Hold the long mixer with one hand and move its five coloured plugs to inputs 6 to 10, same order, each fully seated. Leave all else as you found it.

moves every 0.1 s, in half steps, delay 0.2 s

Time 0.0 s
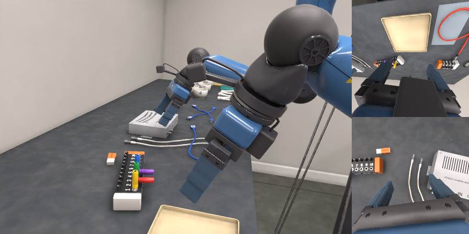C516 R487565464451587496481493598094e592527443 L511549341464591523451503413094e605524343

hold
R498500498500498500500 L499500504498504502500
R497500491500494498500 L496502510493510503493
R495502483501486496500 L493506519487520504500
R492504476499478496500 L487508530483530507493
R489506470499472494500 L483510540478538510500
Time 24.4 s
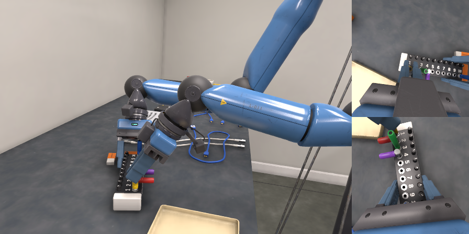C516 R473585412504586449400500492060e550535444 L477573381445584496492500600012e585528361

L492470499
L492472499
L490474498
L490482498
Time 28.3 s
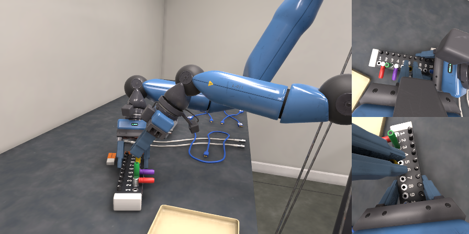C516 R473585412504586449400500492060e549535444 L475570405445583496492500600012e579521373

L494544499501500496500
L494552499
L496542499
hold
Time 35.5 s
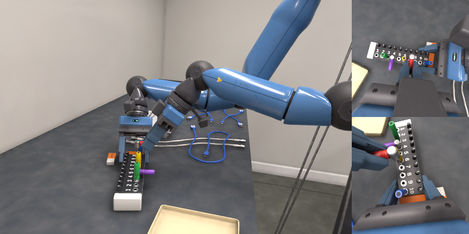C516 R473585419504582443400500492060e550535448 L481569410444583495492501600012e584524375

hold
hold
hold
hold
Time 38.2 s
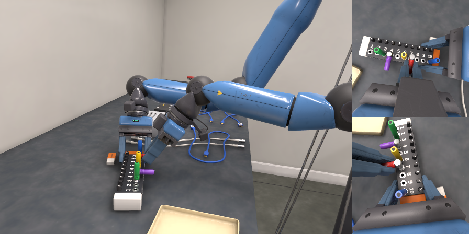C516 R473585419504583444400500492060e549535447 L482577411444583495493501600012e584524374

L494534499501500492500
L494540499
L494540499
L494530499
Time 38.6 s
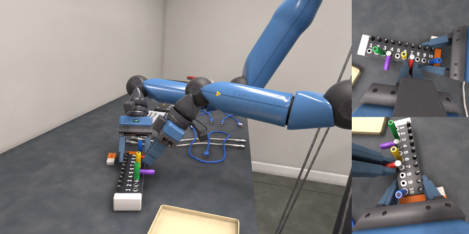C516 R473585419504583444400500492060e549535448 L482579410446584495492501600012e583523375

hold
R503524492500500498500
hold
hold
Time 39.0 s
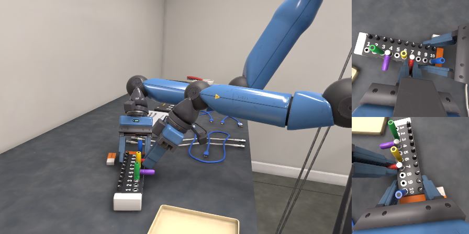C516 R473585419504583444400500492060e549535448 L482581410446584495492501600012e582523375

L494518499500502498500
L494508499500500498511
L494506499500500498500
hold
R503524494
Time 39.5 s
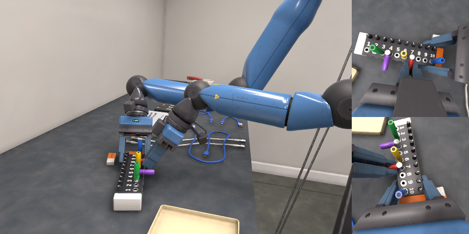C516 R473585419504583444400500492060e549535448 L482581410446584495492501600012e583523375

hold
hold
L498498500
L502482500
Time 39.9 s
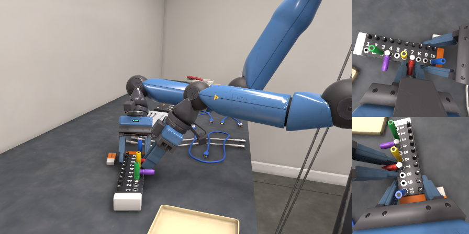C516 R473585419504583444400500492060e550535447 L482581410446584495492501600023e582523375

L504464499
L504456489502502502500
R503526492 L501460472501502506500
R506536491506500499500 L496472442499500508500
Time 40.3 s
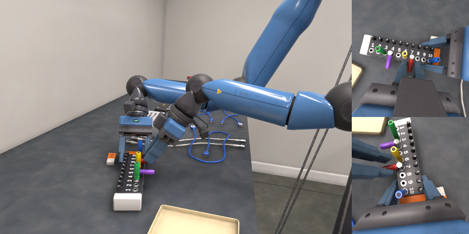C516 R473585419504583444400500492060e550535448 L483575410446584496492500600023e584524374

R506546489510500500500 L491480419498500512500
R506548489 L489488423500500512500
L488494441501498508500
R506546489502500500500 L489500468
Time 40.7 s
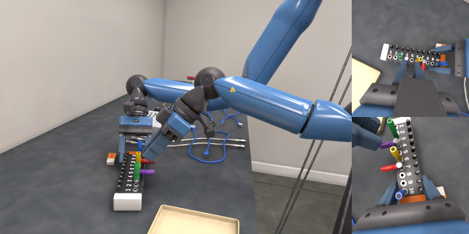C516 R473585419504585447400500493060e549535447 L484568397439579496493500600023e590530368

hold
R506546489
hold
hold
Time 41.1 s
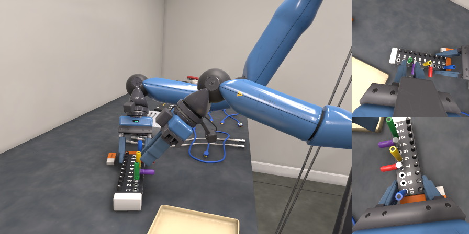C516 R473585419503586448400500493060e549535447 L483567391437578495492500600023e592532364

hold
L490506498
L488508498
hold
L490506500
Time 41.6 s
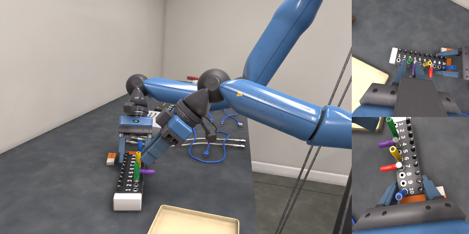C516 R473585419503586449400500493060e549535447 L483567391437578495492500600023e592532364

hold
hold
L482516499
L470528497
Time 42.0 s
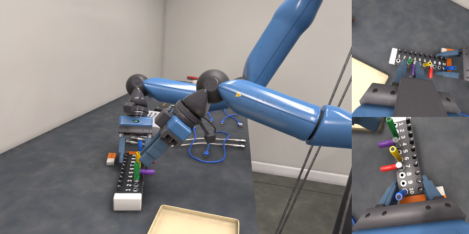C516 R473585419503586449400500493060e549535447 L482568391437578495492500600023e592532364

L464532496
L468530497
L478520498
hold
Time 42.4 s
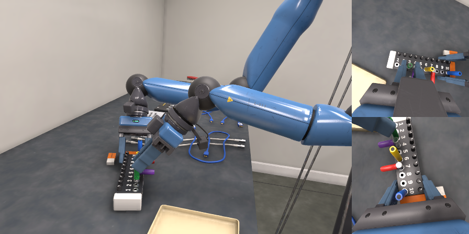C516 R473585419503586449400500493060e549535447 L478572391437578495492500600023e589530365

hold
L494506499500500500477
hold
hold
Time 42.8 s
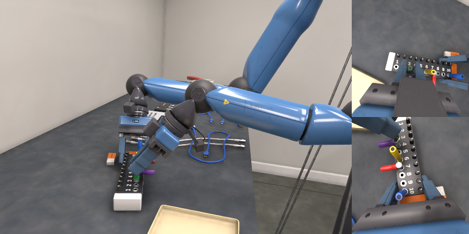C516 R473585419503586449400500493060e549535447 L476573390437578495492500600023e587529365

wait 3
L492504501
L492498501
L492492499500500500500
L492484499
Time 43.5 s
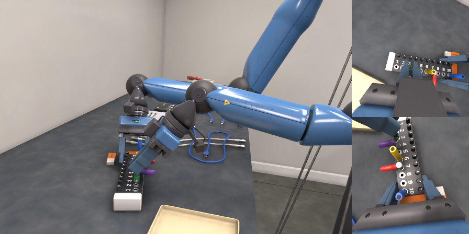C516 R473585419503586449400500493060e549535447 L477573390437577495492500600012e587529365

L492478501500500502500
L492476501
L492476501
L492480499
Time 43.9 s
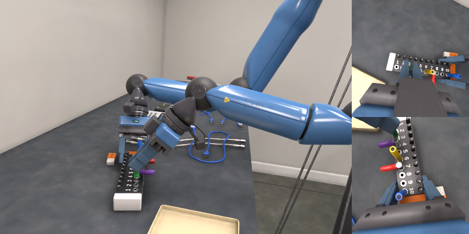C516 R473585419503586449400500493060e550535447 L476571390437577495492500600012e587529365

L492486499
L494496499
hold
hold
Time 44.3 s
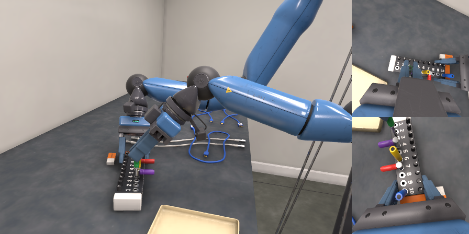C516 R473585419503586449400500493060e549535447 L476565390436576495492500600012e587529365

hold
hold
L492484499
L492462501
L491450507
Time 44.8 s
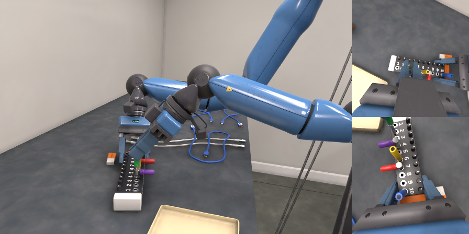C516 R473585419503586449400500493060e549535447 L476565390436577495492500600012e587529365

L489450514
L488462534
L487480555
L486494569
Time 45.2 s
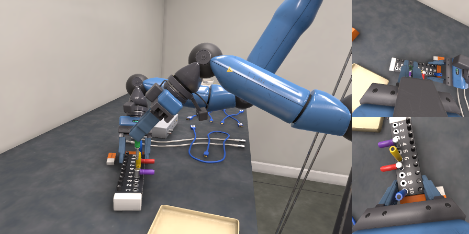C516 R473585419503586449400500493060e549535447 L476552393436577495492500600012e585527366

L486504573
L487518565500502498500
L487530553
L488544533
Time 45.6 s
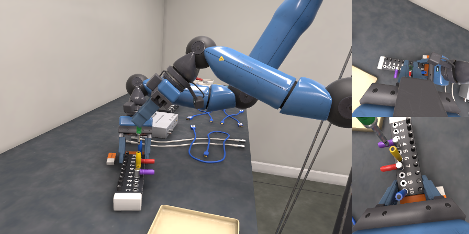C516 R473585419503586449400499493060e549535447 L475550408436577495492500600012e581523374

L491556517
L493556505
L494550501
L492538499
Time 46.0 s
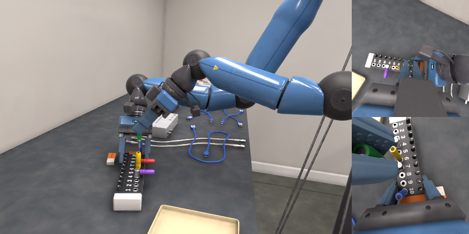C516 R473585419503586449400500493060e549535447 L475560415436577495493500600012e580520378

L492526499
L492522499
L494522499
L494524499
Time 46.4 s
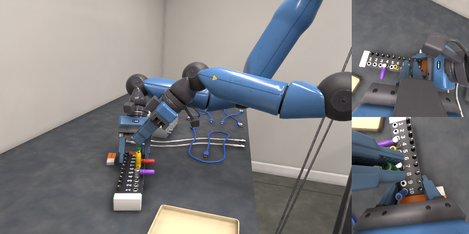C516 R473585419503586449400500493060e549535447 L475566415436577495493500600012e580520378

L494526499
L494520499
hold
L492512499
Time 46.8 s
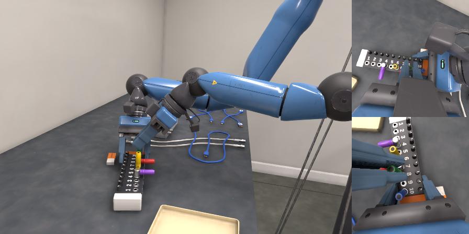C516 R473585419503586449400499493060e549535447 L475569415436577495493500600012e580520378

hold
L494510499
L494518499501500496500
L494530499
